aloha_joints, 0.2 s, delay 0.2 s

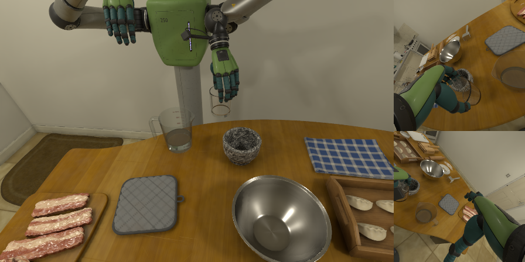R joints 105 21 -64 96 78 -97 50, 512 0 406, 0 0 -100, 92 39 0, 96, tips 15 -36 106, 21 130 107, 4 131 108, -13 131 105, -30 124 85. L joints -36 132 40 127 75 -67 96, 484 250 216, 0 0 -100, -93 -38 0, 70, tips 16 -5 124, 21 -89 125, 4 -91 125, -13 -86 122, -28 -86 110. Camera 1099 329 587, -73 -20 -66, -21 98 -7
[-0.626, 2.297, 0.690, 2.215, 1.307, -1.165, 1.681, 0.73, 0.016, -0.005, 0.124, 0.021, -0.089, 0.125, 0.004, -0.091, 0.125, -0.013, -0.086, 0.122, -0.028, -0.086, 0.110, 1.830, 0.371, -1.109, 1.676, 1.355, -1.700, 0.875, 1.00, 0.015, -0.036, 0.106, 0.021, 0.130, 0.107, 0.004, 0.131, 0.108, -0.013, 0.131, 0.105, -0.030, 0.124, 0.085]

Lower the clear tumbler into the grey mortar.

[-0.673, 2.242, 0.635, 1.983, 1.314, -1.057, 1.436, 0.58, 0.016, -0.028, 0.123, 0.020, -0.076, 0.125, 0.004, -0.084, 0.125, -0.012, -0.083, 0.122, -0.028, -0.086, 0.109, 1.830, 0.371, -1.110, 1.676, 1.355, -1.700, 0.875, 1.00, 0.015, -0.036, 0.106, 0.021, 0.129, 0.107, 0.004, 0.131, 0.109, -0.013, 0.131, 0.104, -0.030, 0.124, 0.084]
